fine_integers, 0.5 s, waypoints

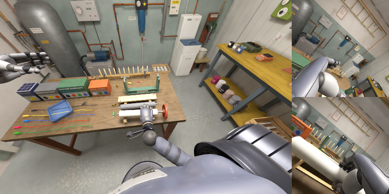R 455 -136 81, 60 -15 -79, 76 -19 62, 35, tips 17 19 124, 22 69 125, 3 69 125, -12 70 121, -28 67 109. L 542 205 483, 6 -98 -20, -100 -7 4, 96, tips 15 12 123, 21 -106 124, 4 -106 125, -13 -107 122, -28 -104 102. Base. Camera 123 -28 665, 60 -23 -77, -36 -93 0
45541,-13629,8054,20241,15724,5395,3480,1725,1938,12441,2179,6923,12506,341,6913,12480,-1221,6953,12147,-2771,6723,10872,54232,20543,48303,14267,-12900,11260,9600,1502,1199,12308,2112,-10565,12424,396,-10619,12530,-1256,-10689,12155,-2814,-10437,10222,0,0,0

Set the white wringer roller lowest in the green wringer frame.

51948,-16935,14293,20248,15692,5441,1984,1901,6426,10629,2055,4598,11705,389,5776,12081,-1189,6498,12043,-2769,6537,10849,54141,20498,48386,14264,-12906,11269,9600,1500,1195,12310,2112,-10563,12425,396,-10616,12531,-1257,-10692,12153,-2815,-10436,10223,32,0,2
